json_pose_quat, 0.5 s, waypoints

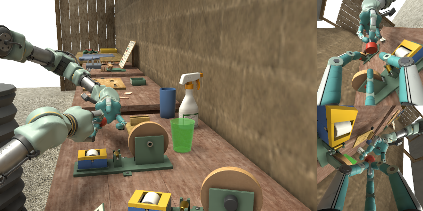R 396 204 158, 0 98 -21, -19 20 96, 6, tips 0 -12 146, 9 5 146, -9 5 146. L 403 282 142, 43 -90 -8, -81 -35 -48, 50, tips 0 33 147, 29 -17 147, -29 -16 147. Base. Camera 826 -623 420, -27 94 -23, 96 28 0
{"right": {"position": [0.396, 0.204, 0.158], "rotation": [0.059, -0.074, 0.774, 0.626], "gripper": 0.006, "thumb": [0.000, -0.012, 0.146], "index": [0.009, 0.005, 0.146], "middle": [-0.009, 0.005, 0.146]}, "left": {"position": [0.403, 0.282, 0.142], "rotation": [0.207, 0.507, -0.533, 0.645], "gripper": 0.050, "thumb": [0.000, 0.033, 0.147], "index": [0.029, -0.017, 0.147], "middle": [-0.029, -0.016, 0.147]}, "base": [0.000, 0.000, 0.000]}

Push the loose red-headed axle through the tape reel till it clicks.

{"right": {"gripper": 0.022, "thumb": [0.000, 0.012, 0.131], "index": [-0.020, -0.012, 0.122], "middle": [0.019, -0.013, 0.123]}, "left": {"position": [0.401, 0.253, 0.144], "rotation": [0.213, 0.505, -0.528, 0.649]}}
